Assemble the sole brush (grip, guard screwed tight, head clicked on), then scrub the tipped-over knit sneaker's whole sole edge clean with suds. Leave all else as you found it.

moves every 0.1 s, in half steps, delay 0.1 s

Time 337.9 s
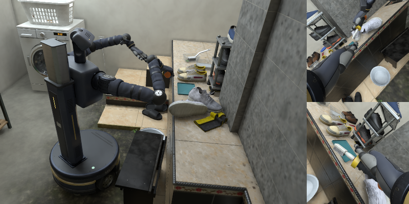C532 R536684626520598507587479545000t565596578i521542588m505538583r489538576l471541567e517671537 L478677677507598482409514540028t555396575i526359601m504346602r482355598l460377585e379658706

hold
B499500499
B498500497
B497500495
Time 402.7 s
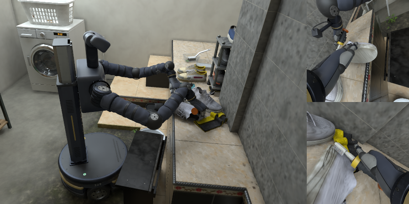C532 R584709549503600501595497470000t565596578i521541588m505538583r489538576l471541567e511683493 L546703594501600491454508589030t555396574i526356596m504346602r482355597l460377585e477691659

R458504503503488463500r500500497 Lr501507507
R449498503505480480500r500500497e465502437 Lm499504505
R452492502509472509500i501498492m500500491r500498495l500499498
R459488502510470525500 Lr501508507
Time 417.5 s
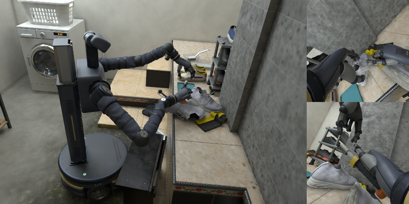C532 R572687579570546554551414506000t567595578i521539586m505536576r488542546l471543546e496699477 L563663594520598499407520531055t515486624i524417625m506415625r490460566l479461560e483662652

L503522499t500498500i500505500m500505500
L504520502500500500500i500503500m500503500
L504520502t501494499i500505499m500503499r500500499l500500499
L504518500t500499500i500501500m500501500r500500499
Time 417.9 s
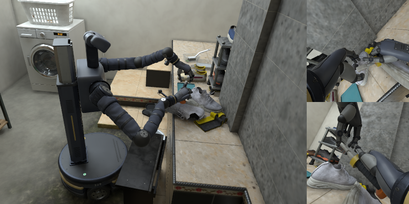C532 R572687579570546554551414506000t567595578i521539586m505536576r488542546l471543546e496699477 L564669593522598502407520532043t515482624i524425625m506424625r490460566l479461560e483665652

L503516499r501500500
L503512499r500500501
L502506501
hold
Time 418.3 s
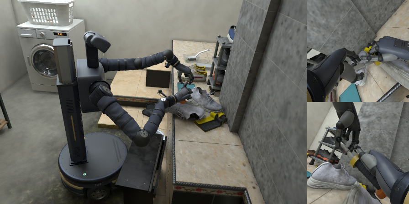C532 R572687579570546554551414506000t567595578i521539586m505536576r488542546l471543546e496699477 L565672593522598502407520532040t515481624i524426625m506425625r491460566l479461559e483668652

Lt500497500i500503500m500502500
Lt500495500i500505500m500505500
Lt500495500i500505500
Lt500495500i500505500m500505500
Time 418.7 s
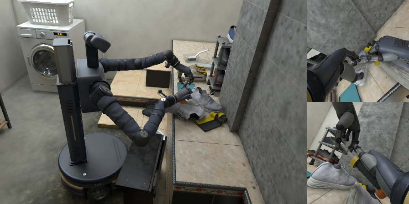C532 R572687579570546554551414506000t567595578i521539586m505536576r488542546l471543546e496699477 L565673593522598502407520532036t515478624i524428625m506427625r490460566l479461559e483668652

Lt500496500i500505500m500505500
Lt500496500i500505500m500505500
L498500499t500496500i500505500m500505500
Lt500495500i500505500m500505500
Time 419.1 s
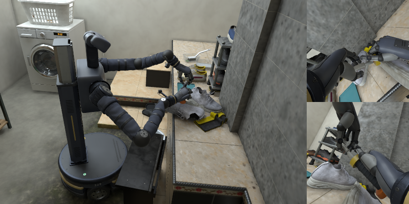C532 R572687579570546554551414506000t567595578i521539586m505536576r488542546l471543546e496699477 L565673593522598502407520532024t515473624i524434626m506434625r490460566l479461559e483668652

Lt500496500i500506500m500505500
Lt500496500i500501500m500505500
Ri500500496m500501497r500501502l500500501 Lt499500500m500505500
Lt501488497i499508498m500505498r500500499
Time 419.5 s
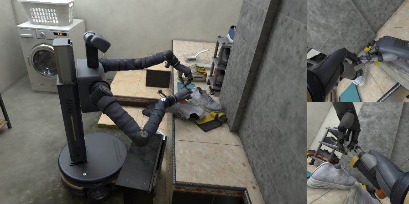C532 R572687579570546554551414506000t567595579i521539586m505536576r488542546l471543546e496699477 L565673593522598502407520532016t515470625i524438626m506439626r490460566l479461559e483668652

Ri500500495 Lt503473489i497516495m499511494r500500497l500500498
Rl500500501 Lt505460479i496521491m499517489l501500497
Ri500499492m500499495r500501497l500501498 Lt505460479i496521491m499518490r500500497
Ri500499493 Li497523490m499519490r500500497l501499498
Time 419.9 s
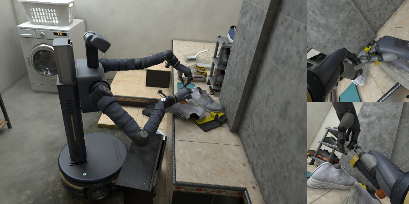C532 R572687579570546554551414506000t567595578i521539586m505537576r488542549l471543547e496699477 L565673593522598502407520532011t515467624i523439626m506441625r490460564l479461557e483668652

Rm500499496 Lt505462480r500500497l501500498
Lr500500497l500500498
Ri500500496m500501497r500501502l500500501 Lr500500497l500500498
Ri500499497m500501498r500501501
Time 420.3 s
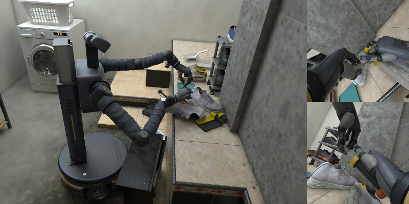C532 R572687579570546554551414506000t567595578i521539586m505536576r488542546l471543545e496699477 L565673593521598502407520532011t514466624i520439626m503441625r490460561l479460555e483668652

Ri501504502m500503504r500498511l500498506 Lr500499497l500499498
Ri501521513m500520523r501503533l501500524
Ri502534516m500538532r500526553l498519540
Ri502533511m500538526r499535545l497528537 Lt506462480r500499499l500499499
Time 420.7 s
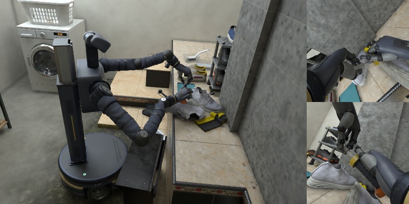C532 R572687579570546554551414506000t565595579i521545591m505541584r488539560l472540554e496699477 L565673593522598502407520532011t514466624i520439626m503441625r490459558l479460552e483668652

Ri502525505m500526510
Ri501511503m500512503r499514506l498512505
Ri500504502m500507502r499508502l499504501 Lt504461480m502516492r499499499
hold
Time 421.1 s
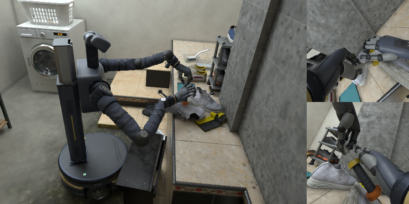C532 R572687579570546554551414506000t564595580i524581604m505580610r487573605l469567591e496699477 L565673593522598503407520532011t515467624i520439626m503442624r490459557l478459551e483668652

Ri500499500
Ri500499500m500501500
hold
Lt503462480i500524489r500499499
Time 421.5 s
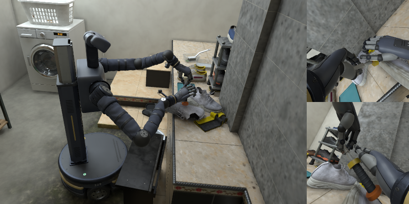C532 R572687579570546554551414506000t564595580i523581605m505584611r486578606l468568591e496699477 L565673593522598503407520532011t514467624i520439626m502442624r490458556l478458551e483668652

R498498499 L499496502
R498494499499500502500 L497492501497500501500
R496490500502502505500 L497488501496500500500i497522491m503517491
R492490498503506508500 L496486503496500500500
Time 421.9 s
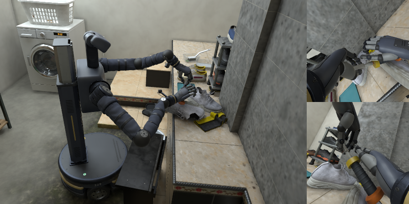C532 R572686579570547554552415506000t564595580i523580605m505584611r486578606l468568591e496699477 L564672593521598502407520532011t512467624i523441625m502441625r490457556l478458551e483668652

R489492499504508511500 L495482502495502502500i496519492m501518490
R488492501506508514500 L493480501495502502500t508461480i495517492m498520490
R486492502509510518500 L495478502495500502500t512462481i495515493m499522489
R486492502509510518500 L495480502495500502500
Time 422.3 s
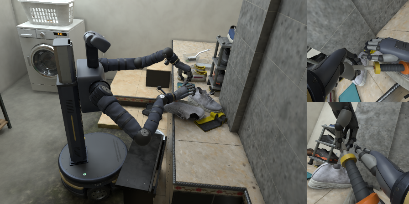C532 R570685578569551552559419501000t564595580i523580605m505584611r486578606l468568591e498698478 L563669593521598499407520532010t507466623i524444625m506439625r490457556l478458551e482667653

R486492502509510518500 L495482502495502502500t514462480i496516492m497522488
R485494503512512517500 L495484502496502503500
R486500506513512518500 L497488501496500503500i498521491m502519490
R488504505512510517500 L497492501
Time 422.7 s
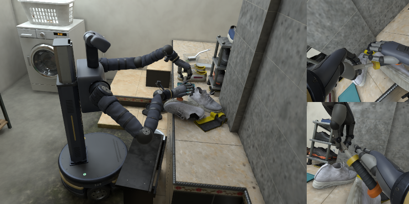C532 R567684579566556551569428489000t564595580i523580605m505584611r486578606l468568591e500698481 L562665594519598495407520532011t512467624i522441626m506441624r490457556l478458551e482665653

R490506506511508514500
R493504505511508510500
R496504504508506506500 Lt507463481i492513494m505523488
R496502503504504504500 Lt501469484i491516492m505525486
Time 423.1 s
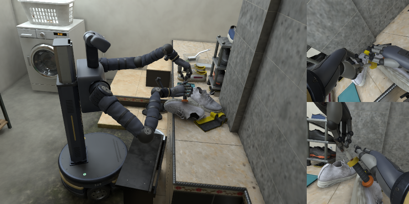C532 R564685580563558552575438479000t564595580i523580605m505584611r486578606l468568591e501700485 L562664594519598494407520532000t519459622i529448624m499441625r490457556l478458551e482665653

R496500503501502503500 L500500500t499472485i491518491m504526485
Li493522489m501529483
Lt497472485m500525486
hold
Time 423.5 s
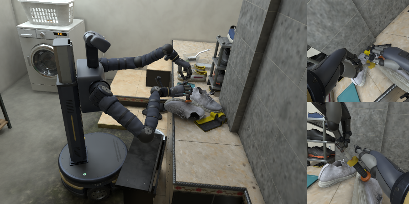C532 R564685580563559551576440476000t564595580i523580605m505584611r486578606l468568591e502701487 L562664594519598494407520532002t521458622i523445625m504438627r490457556l478458551e482665653

Lt496471484i496520490m500525485
Lm500526484
Lt495470484i496519491m499528483
R500500500 L500500500500500500500
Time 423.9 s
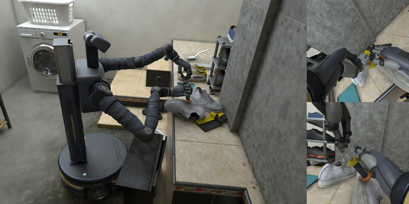C532 R564685580563559551576440476000t564595580i523580605m505584611r486578606l468568591e502701487 L562664594519598494407520531002t520460623i525447625m505439627r490457556l478458551e482665653

Li495516492m499528482
R506500501502496501500e500490491
R512500499506490501500 Lt495469482i496514492
R514500498509486500500
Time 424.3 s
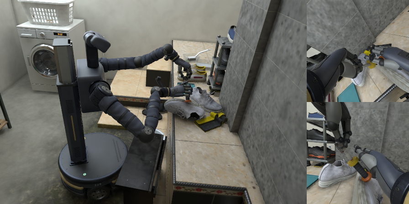C532 R564685581562559552577440477000t564595580i523580605m505584611r486578606l468568591e502700486 L562664594519598493407520531002t519461623i524448624m506439627r490457556l478458551e482665653

R516502499509484500500
R518504505509478500500 Lt495467482i495508496
R518506509509474500500 Li496505498
R513510513513474502500
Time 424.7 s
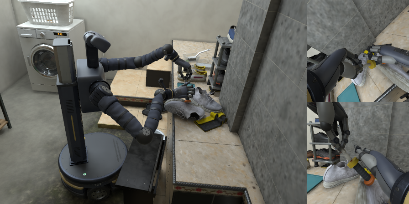C532 R568686581554555564579442483000t564595580i523580605m505584611r486578606l468568591e499699481 L562664594519598494407520531001t517462623i524453622m506438627r490457556l478458551e482665653

R510512516515474505500
R505510516520476510500
R500508518521480513500 Lt501466482i499504498m498530481
R496508521517486515500
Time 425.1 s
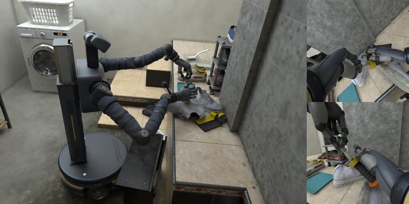C532 R569688585538549578584446493000t564595580i523580605m505584611r486578606l468568591e498699479 L562664594519598493407520531002t514462623i522453622m506437627r490457556l478458551e482665653

R492508521513490513500
R489508512512492508500 Li499503499m498530480
R487508504509492505500
R490506502506494501500
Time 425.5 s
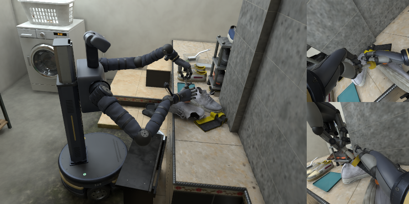C532 R568689589526543587589455495000t564596579i523580605m505584611r486578606l468568591e497700479 L562664594519598494407520531002t514463623i523453622m506438627r490457556l478458551e482665653

R495504502 Lt501465481i499501499
Rt501499501
hold
Li500501500m498531480
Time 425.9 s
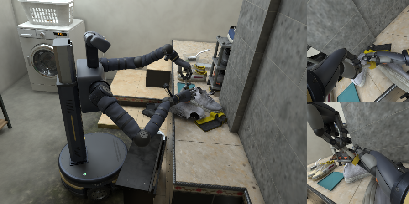C532 R566689589524540589590456496000t564596579i523580605m505584611r486578606l468568591e497701479 L562664594519598493407520531002t513463623i522453622m506438626r490457556l478458551e482665653

hold
Ri499489494m500488494r501489494l501491494
Rt500500501i499487493m500486492r501487492l502490493 Lt502465481i500499500m498531479
R499502502i499488492m500486492r501487492l502490493
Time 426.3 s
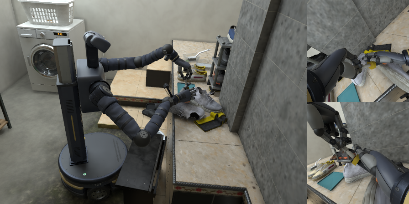C532 R566689589524540589590456496000t565596579i523578603m505581610r487575605l468566590e497701479 L562664594519598494407520531002t514463623i522453622m506438626r490457556l478458551e482665653

Ri500501501m500488490r501489490l501492492
Rm500490490r500490490l501493492
Rm500491489r500492489l501494491
Rm500493489r500493489l500500501
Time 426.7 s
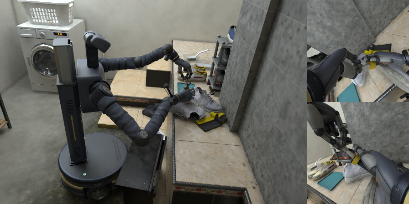C532 R566689589524540589590456496000t566596579i522571600m505563597r488558591l470553579e497701479 L562664594519598494407520531002t514463623i522453622m506438626r490457556l478458551e482665653

Rm500493489r500494489 Li500499501
Ri500497498m500498497r500495491l500501501
Rr500500499l500499499
Ri500496497m500499498r500499498
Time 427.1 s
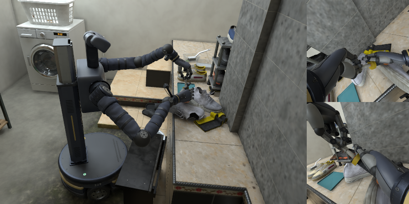C532 R566689589524540589590456496000t566596579i522572601m505556587r488551581l471553579e497701479 L562664593519598493407520532002t514463623i522453622m506438626r490457556l478458551e482665653

Ri500495497l500499498 Li500497501m498532478
Ri500494496m500498496l500499498
Ri500494496m500498496r500498497l500498498 L499498502503500499500
Ri500495495m500498496l500499498
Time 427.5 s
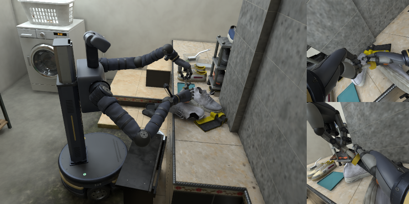C532 R566689589524540588590456496000t566596579i522566597m505556587r488551581l471551576e497701479 L562664593519598493407520531002t514463623i522452622m506438626r490457556l478458551e482665653

Rm500498496l500499498
Ri500497497m500498496r500499497
Ri500497497l500499499
Ri500497497m500498496l500499499
